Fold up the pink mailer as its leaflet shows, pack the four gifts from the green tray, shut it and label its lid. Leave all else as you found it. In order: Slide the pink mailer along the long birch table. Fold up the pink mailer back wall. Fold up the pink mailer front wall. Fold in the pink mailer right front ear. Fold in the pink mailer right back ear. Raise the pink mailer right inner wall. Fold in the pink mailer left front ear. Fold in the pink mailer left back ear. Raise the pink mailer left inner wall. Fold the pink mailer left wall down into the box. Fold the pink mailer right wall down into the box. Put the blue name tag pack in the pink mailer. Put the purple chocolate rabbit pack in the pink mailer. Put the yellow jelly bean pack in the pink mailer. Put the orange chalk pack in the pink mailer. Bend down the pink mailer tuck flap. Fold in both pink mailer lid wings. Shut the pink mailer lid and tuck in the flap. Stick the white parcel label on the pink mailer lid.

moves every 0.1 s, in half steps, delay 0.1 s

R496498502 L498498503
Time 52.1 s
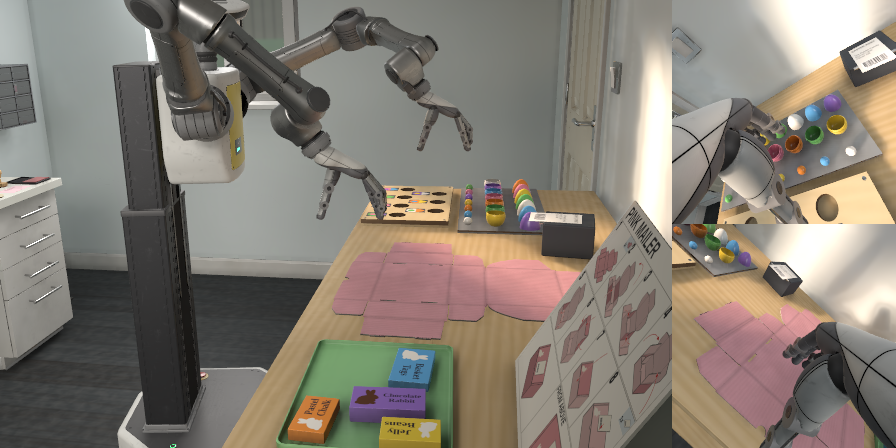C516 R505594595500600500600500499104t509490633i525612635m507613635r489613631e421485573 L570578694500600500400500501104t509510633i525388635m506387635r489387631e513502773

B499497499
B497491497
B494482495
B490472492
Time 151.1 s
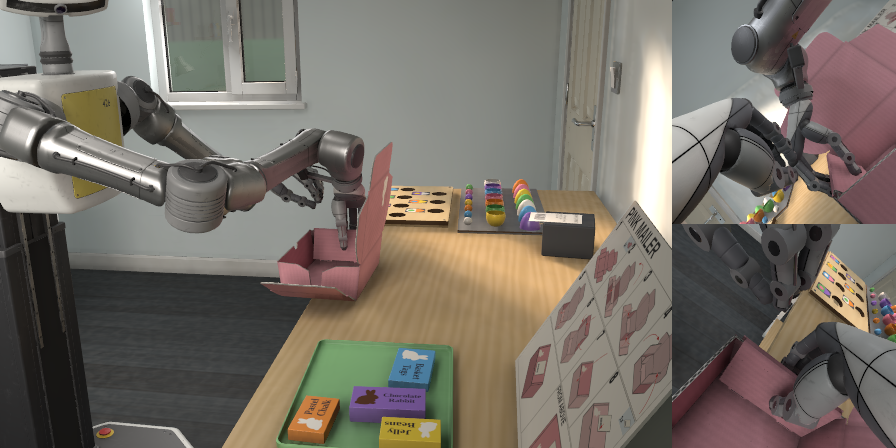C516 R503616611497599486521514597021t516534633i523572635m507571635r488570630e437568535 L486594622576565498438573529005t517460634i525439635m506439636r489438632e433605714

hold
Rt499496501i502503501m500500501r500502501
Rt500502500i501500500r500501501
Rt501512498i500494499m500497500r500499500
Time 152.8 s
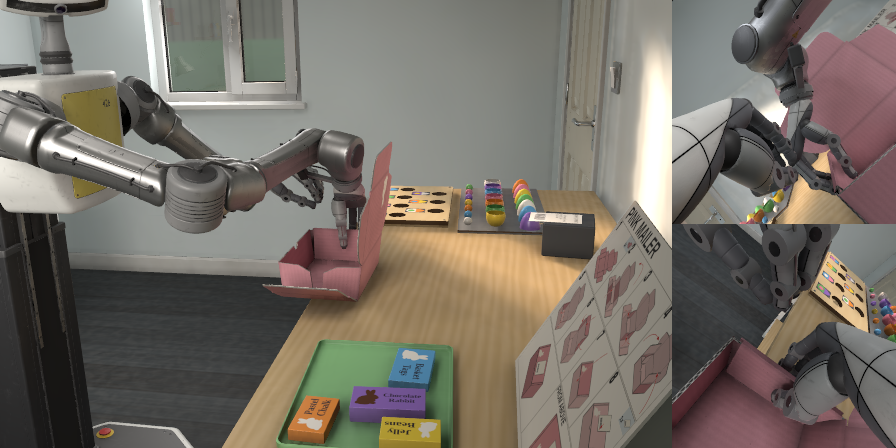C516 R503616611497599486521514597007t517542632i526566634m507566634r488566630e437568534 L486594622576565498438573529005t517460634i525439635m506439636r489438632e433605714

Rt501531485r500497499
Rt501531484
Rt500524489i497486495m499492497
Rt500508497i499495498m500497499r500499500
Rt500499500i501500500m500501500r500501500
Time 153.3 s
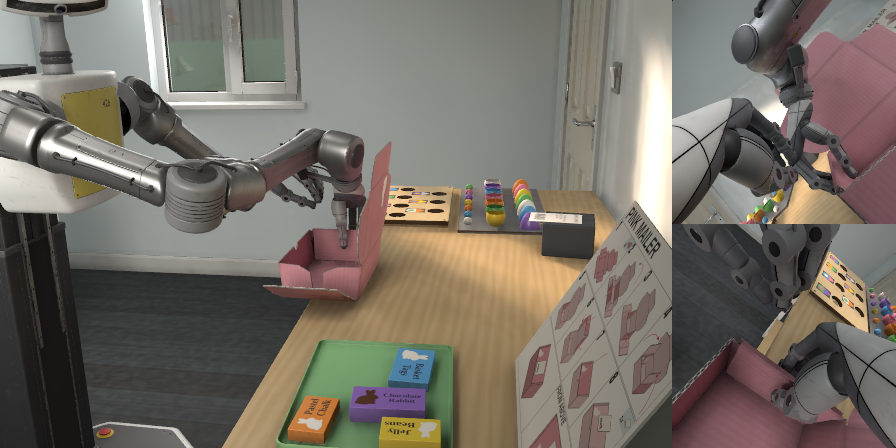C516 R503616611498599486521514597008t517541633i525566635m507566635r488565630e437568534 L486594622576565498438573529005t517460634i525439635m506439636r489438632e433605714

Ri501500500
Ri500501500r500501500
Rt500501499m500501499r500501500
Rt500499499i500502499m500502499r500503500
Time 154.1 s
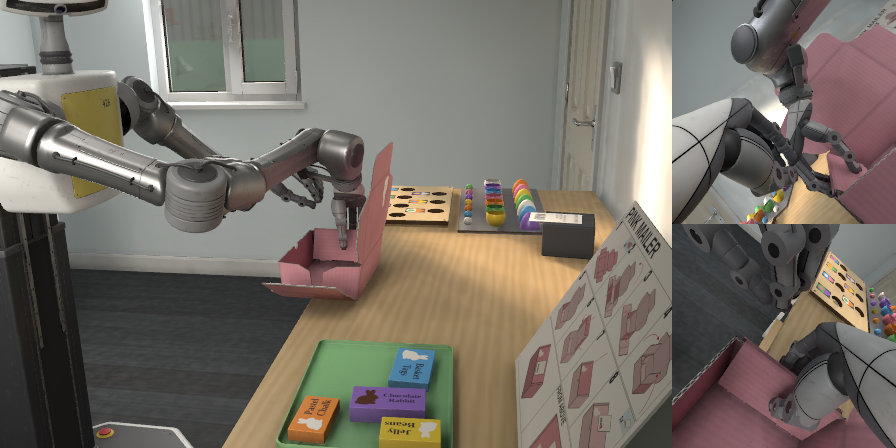C516 R502616611498599486521514597028t515530633i525574635m507574635r488572631e437568534 L485594622576565498438573529005t517460634i525439635m506439636r489438632e433605714

Ri500499500m499498500
Rt500498501i500497500m500498500
Rt500500501i500497500
Rt500502500i500499500r500499500
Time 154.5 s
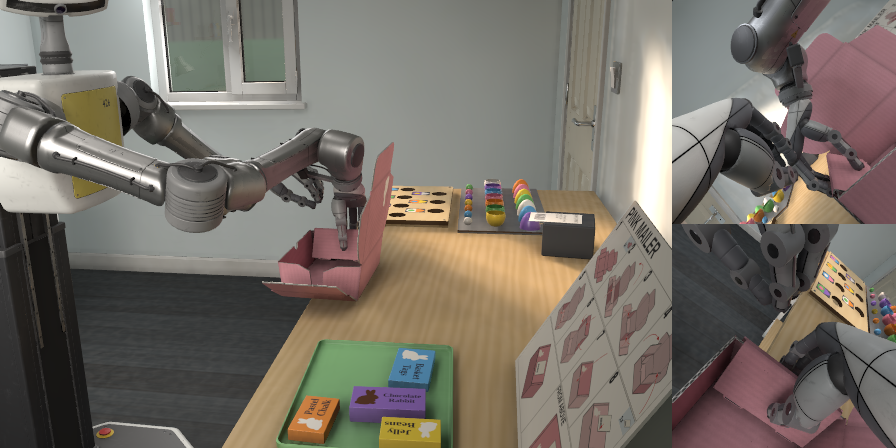C516 R503616611498599486521514597030t514526635i525573635m507572635r488573632e437568534 L486594622576565498438573529005t517460634i525439635m506439636r489438632e433605714

Rt501515497i499494499m500497499r500496500
Rt503528491i498487496m499493497
R498496499t504539483i498479492m499489495
Rt502529487i498480492m500489496
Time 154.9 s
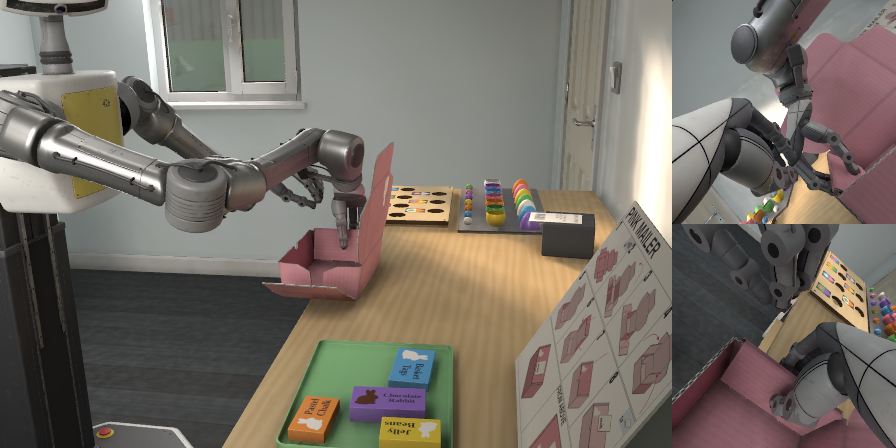C516 R503616611497599486521514597012t517539632i524568634m506568633r488569632e437568534 L486594622576565498438573529005t517460634i525439635m506439636r489438632e433605714

Rt501527488i498479492m500488496r500498500
Rt501526489r500496500
Rt501528487m499489496r500496500
Rt502530486i497480492m499489496r500496500
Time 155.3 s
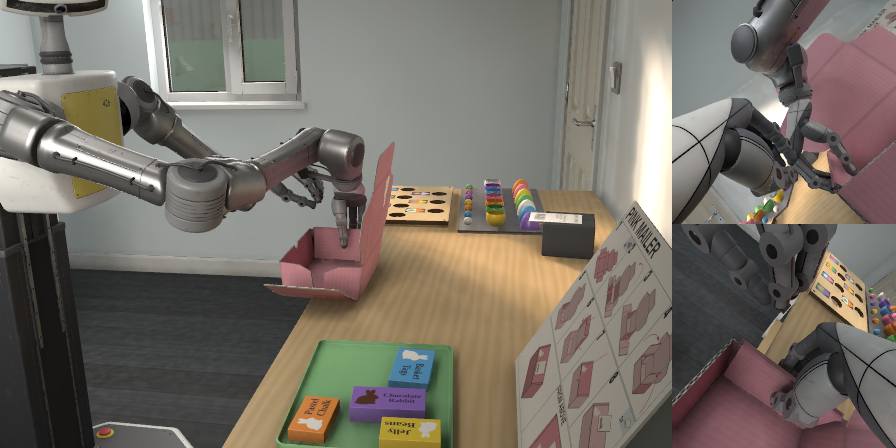C516 R503615611497599486521514597010t517539632i525565634m506565633r488566632e437568534 L486594622576565498438573529005t517460634i525439635m506439636r489438632e433605714

Rt501531485r500493497
Rt501531485m500489496r500493497
Rt501532485i499480492
Rt501532485r501497499
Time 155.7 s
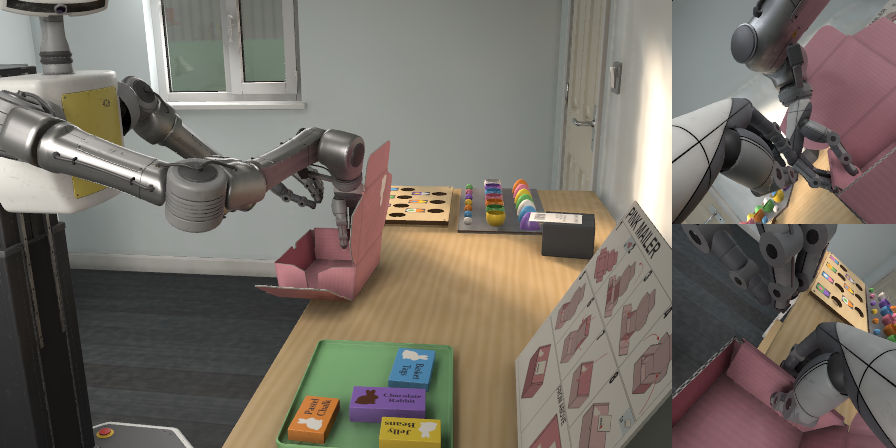C516 R503616611497599486521514597009t517538632i523565634m506564634r488562631e437568534 L486594622576565498438573529005t517460634i525439635m506439636r489438632e433605714

Rt501532485
Rt500525489i498485494m499493497r500498499
Rt500509497i499495498m500497499r499499500
R496500500t500500499i499501500m501500500r499500500
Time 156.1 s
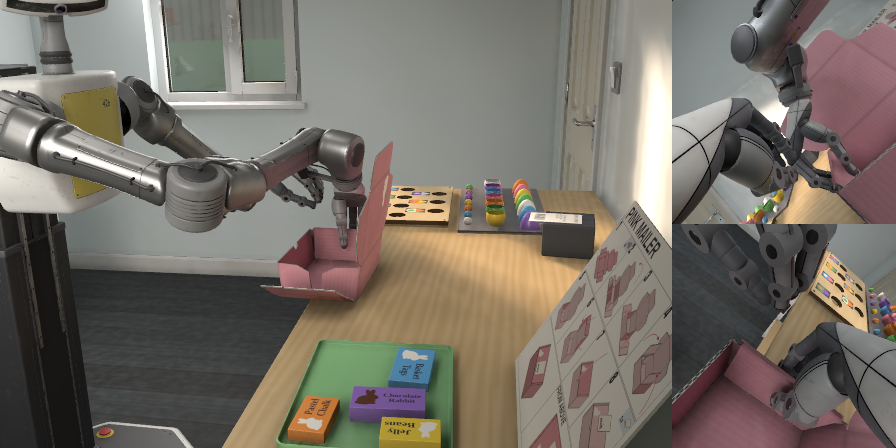C516 R503615611497599486521514597010t517538633i525564634m506564634r489563631e437568534 L486594622576565498438573529005t517460634i525439635m506439636r489438632e433605714

Rt500500499m500501500
Rt500501500i500501500r500501499
R498498499t500501500m500501500
R498500499503500499500t500500499i500503500m500502500r500503500
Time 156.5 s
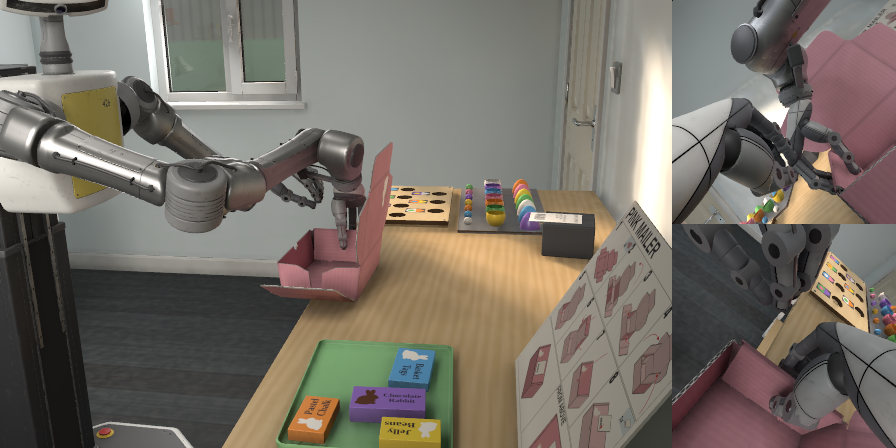C516 R503616611498599486521514597017t516534633i524567635m507566635r488565631e437568534 L486594622576565498438573529005t517460634i525439635m506439636r489438632e433605714

R498506496515500497500t500500499m500503499r500503500
R497512494528500495500t500500499i500502499
R496518491534500492500
R496518491534500492500
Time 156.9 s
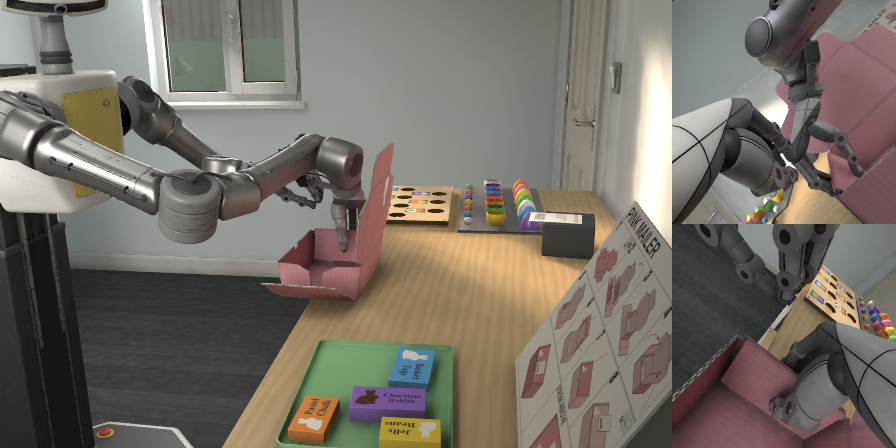C516 R503617611500600499521501598021t516532632i524570634m507569634r488568631e434572531 L485594622576565498438573529005t517460634i525439635m506439636r489438632e433605714

R496512495524500495500t499496502i500504502m500503502r501504501
Rt500504500i500500501m500501501r501500500
R497502501t501515497i499493499m500497500r501498500
Rt502522493i499489497m500494498r500497499
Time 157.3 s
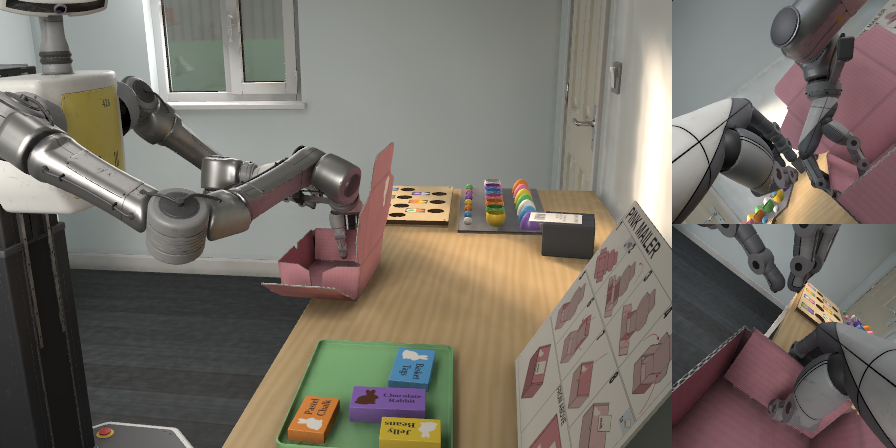C516 R503620611503599512521488597021t516534633i524571635m507571635r489569631e429579527 L486594622576565498438573529005t517460634i525439635m506439636r489438632e433605714

Rt500513496i499493498m500496498r500497499
Rt499505499i500495499m500497499r500499500
Rt498501500i500498500m500498500
R498496499t499509497i500492498m500495499r500497499
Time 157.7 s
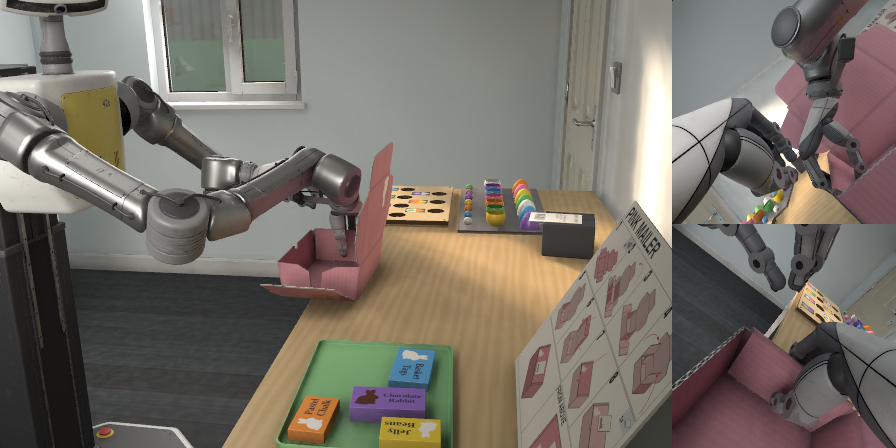C516 R502620611503599512521488597015t517538633i524569635m507568634r489568631e429580527 L486594622576565498438573529005t517460634i525439635m506439636r489438632e433605714

R498496499497500501500t501523491i499485495m499491497r500495498
R498496499495500501500t502531486i498481493m499490496r500494498
R497496501495500501500t502529486i498484494
R496496502495500501500t502529486i498483494m500491497
